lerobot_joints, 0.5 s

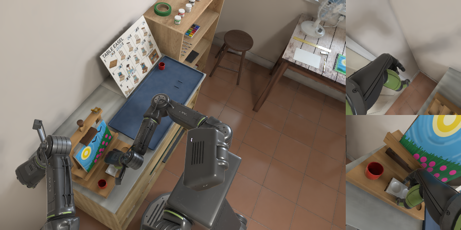R joints 78 13 -96 113 36 -95 94, 424 34 61, 5 -7 -100, 99 9 5, 29, tips 15 15 124, 15 76 125, 7 43 72, -10 40 64, -21 39 58. L joints 137 38 -116 91 86 -98 110, 536 278 379, 19 -9 -98, -42 -91 0, 15, tips 15 -26 125, 15 -68 126, 6 -44 74, -10 -41 66, -21 -39 60. Torso joints 423. Base. Camera 49 358 1276, 19 -51 -84, -87 -49 10
{"right_j1.pos": 77.6, "right_j2.pos": 12.7, "right_j3.pos": -95.6, "right_j4.pos": 112.9, "right_j5.pos": 36.3, "right_j6.pos": -94.8, "right_j7.pos": 93.8, "right_grip.pos": 31, "right_thumb_x.pos": 15.4, "right_thumb_y.pos": 15.2, "right_thumb_z.pos": 124.1, "right_index_x.pos": 15.2, "right_index_y.pos": 75.8, "right_index_z.pos": 125.3, "right_middle_x.pos": 6.6, "right_middle_y.pos": 43.3, "right_middle_z.pos": 71.9, "right_ring_x.pos": -10.1, "right_ring_y.pos": 40.0, "right_ring_z.pos": 64.1, "right_little_x.pos": -21.2, "right_little_y.pos": 39.2, "right_little_z.pos": 58.2, "left_j1.pos": 136.8, "left_j2.pos": 38.5, "left_j3.pos": -115.5, "left_j4.pos": 90.8, "left_j5.pos": 85.9, "left_j6.pos": -97.9, "left_j7.pos": 110.1, "left_grip.pos": 16, "left_thumb_x.pos": 15.0, "left_thumb_y.pos": -25.6, "left_thumb_z.pos": 124.5, "left_index_x.pos": 15.0, "left_index_y.pos": -68.5, "left_index_z.pos": 125.5, "left_middle_x.pos": 6.2, "left_middle_y.pos": -43.6, "left_middle_z.pos": 74.1, "left_ring_x.pos": -10.0, "left_ring_y.pos": -40.6, "left_ring_z.pos": 65.6, "left_little_x.pos": -21.1, "left_little_y.pos": -38.8, "left_little_z.pos": 60.0, "t1.pos": 423.0, "forward.pos": 0.0, "left.pos": 0.0, "turn_left.pos": 0.0}

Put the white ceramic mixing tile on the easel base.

{"right_j1.pos": 79.5, "right_j2.pos": 12.6, "right_j3.pos": -95.2, "right_j4.pos": 113.6, "right_j5.pos": 38.4, "right_j6.pos": -95.3, "right_j7.pos": 94.2, "right_grip.pos": 15, "right_thumb_x.pos": 15.4, "right_thumb_y.pos": 28.2, "right_thumb_z.pos": 123.1, "right_index_x.pos": 16.2, "right_index_y.pos": 63.8, "right_index_z.pos": 123.3, "right_middle_x.pos": 6.6, "right_middle_y.pos": 43.3, "right_middle_z.pos": 67.9, "right_ring_x.pos": -10.0, "right_ring_y.pos": 40.0, "right_ring_z.pos": 59.4, "right_little_x.pos": -20.1, "right_little_y.pos": 39.2, "right_little_z.pos": 54.5, "left_j1.pos": 136.9, "left_j2.pos": 38.4, "left_j3.pos": -115.4, "left_j4.pos": 90.7, "left_j5.pos": 85.9, "left_j6.pos": -98.0, "left_j7.pos": 109.9, "left_grip.pos": 16, "left_thumb_x.pos": 15.3, "left_thumb_y.pos": -25.7, "left_thumb_z.pos": 124.6, "left_index_x.pos": 15.3, "left_index_y.pos": -68.2, "left_index_z.pos": 125.6, "left_middle_x.pos": 6.1, "left_middle_y.pos": -43.7, "left_middle_z.pos": 74.4, "left_ring_x.pos": -10.0, "left_ring_y.pos": -40.6, "left_ring_z.pos": 65.6, "left_little_x.pos": -20.8, "left_little_y.pos": -38.7, "left_little_z.pos": 60.0, "t1.pos": 421.5, "forward.pos": 0.0, "left.pos": -0.2, "turn_left.pos": 0.0}
